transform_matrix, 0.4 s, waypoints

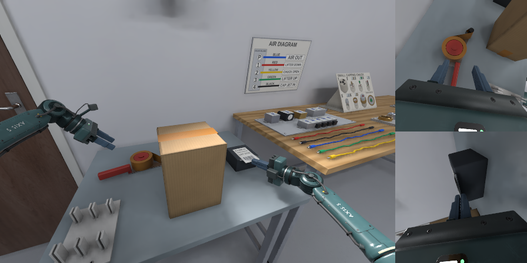R 679 -135 78, 64 75 -17, -12 -13 -99, 1. L 549 475 180, 43 -48 -77, -75 -66 -1, 55. Base. Head 11 26. Camera 119 18 486, 88 18 -44, 20 -98 0
right matrix: 0.758 -0.117 0.642 0.679 -0.652 -0.127 0.747 -0.135 -0.006 -0.985 -0.172 0.078; gripper: 0.001
left matrix: 0.501 -0.753 0.427 0.549 -0.583 -0.658 -0.476 0.475 0.639 -0.011 -0.769 0.180; gripper: 0.055
base: 0.000 0.000 0.000
head: 0.199 0.457

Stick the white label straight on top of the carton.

right matrix: 0.756 -0.117 0.644 0.678 -0.654 -0.130 0.745 -0.136 -0.004 -0.985 -0.175 0.082; gripper: 0.000
left matrix: 0.501 -0.753 0.428 0.549 -0.580 -0.659 -0.479 0.471 0.642 -0.008 -0.767 0.183
